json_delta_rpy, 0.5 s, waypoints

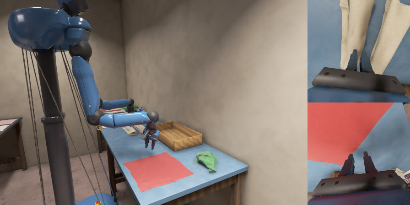R 426 -254 83, 1 34 -94, -76 61 22, 30. L 461 339 54, 0 0 -100, 100 4 0, 14. Base. Camera 83 -1223 541, 36 92 -17, 93 -37 -4

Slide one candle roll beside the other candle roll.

{"left": {"position": {"x": -1.8, "y": 0.3, "z": -3.0}}, "base": {"forward": -0.1, "left": 0.1, "turn_left": 0.0}}
